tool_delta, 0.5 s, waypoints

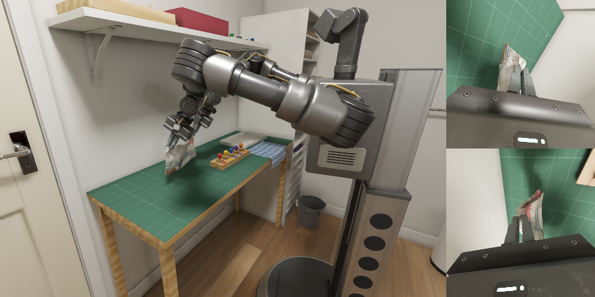R -156 297 1046, -49 86 16, 81 52 -27, 8. L -221 296 846, -49 85 17, -81 -52 27, 5. Base. Camera 1263, 0 34 94, 100 0 0

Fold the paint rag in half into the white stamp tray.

R579464509506491486499 L420510493494509486502 B500500500
